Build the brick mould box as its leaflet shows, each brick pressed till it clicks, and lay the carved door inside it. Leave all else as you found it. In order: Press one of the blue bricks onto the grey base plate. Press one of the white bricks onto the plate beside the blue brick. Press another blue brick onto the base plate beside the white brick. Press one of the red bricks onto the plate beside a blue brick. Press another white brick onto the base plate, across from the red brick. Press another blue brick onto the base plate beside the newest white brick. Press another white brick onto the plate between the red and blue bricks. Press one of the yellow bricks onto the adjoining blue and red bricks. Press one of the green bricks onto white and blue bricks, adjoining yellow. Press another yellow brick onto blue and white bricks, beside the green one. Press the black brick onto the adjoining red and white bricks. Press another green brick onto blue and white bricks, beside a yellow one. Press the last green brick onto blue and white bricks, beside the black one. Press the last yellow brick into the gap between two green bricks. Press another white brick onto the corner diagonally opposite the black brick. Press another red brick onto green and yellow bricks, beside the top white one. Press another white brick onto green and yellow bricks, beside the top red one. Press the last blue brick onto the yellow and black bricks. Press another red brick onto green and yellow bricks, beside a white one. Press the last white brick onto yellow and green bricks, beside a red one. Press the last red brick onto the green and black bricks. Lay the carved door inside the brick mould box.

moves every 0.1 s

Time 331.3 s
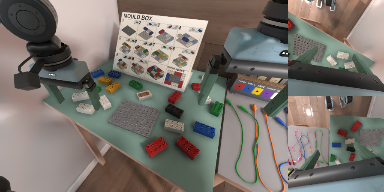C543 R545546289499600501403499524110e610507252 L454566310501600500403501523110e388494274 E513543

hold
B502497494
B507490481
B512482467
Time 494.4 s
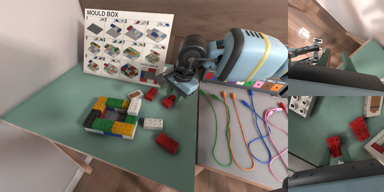C544 R530592335492599510440487579032e604537298 L391559268500600501486499599041e358537205 E489544

hold
hold
hold
hold
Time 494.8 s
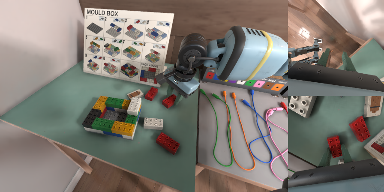C544 R530592335492599511440487579032e604536298 L391558267500600501486499599041e358537206 E489544

R500500500500500500513
hold
hold
hold
R500499500
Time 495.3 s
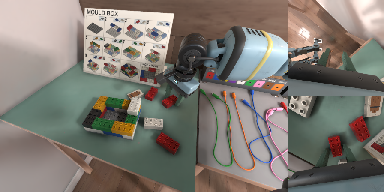C544 R530592335492599511440487579045e604536298 L391558267500600501486499599041e358537206 E489544

R500489500
R500479500
R499482500499500499500
R499490499497500498500
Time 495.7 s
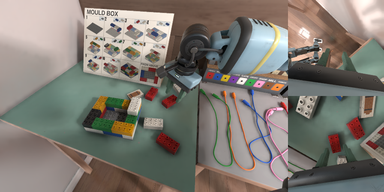C544 R530585335492599510440487579045e603533298 L391558267500600501486499599041e358537206 E489544

R498497498494500496500
R497498498493500495500
R496500497495500495500
R497501497496500497500
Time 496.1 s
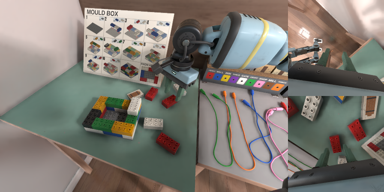C544 R529584334499600502439498579045e598532300 L391558267500600501486499599041e358537206 E489544

R498501499498500498500
R499500500
hold
hold
hold
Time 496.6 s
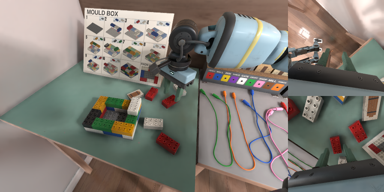C544 R529584334500600500439500579045e597532301 L391558267500600501486499599041e358537206 E489544

R500504501500502500500
R499509502500503500500
R499515502
R500517501500501501500
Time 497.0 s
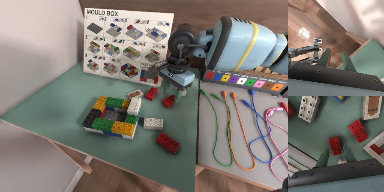C544 R528588334500600500441500581045e596534302 L391558267500600501486499599041e358537206 E489544

R500514500
R500510500500500500500
R500505500
hold
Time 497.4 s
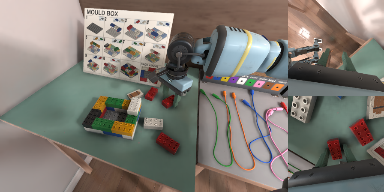C544 R528593334500600500442500581045e597536302 L391558267500600501486499599041e358537206 E489544

hold
R500500500500500500460
R500500500500500500460
R500500500500500500461
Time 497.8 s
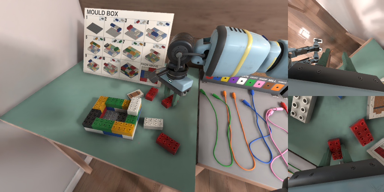C544 R528593334500600500442500581031e597536302 L391558267500600501486499599041e358537206 E489544

hold
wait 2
R500486500
R500472500500501500500e499484498 Le500500500
R497468500500504500500
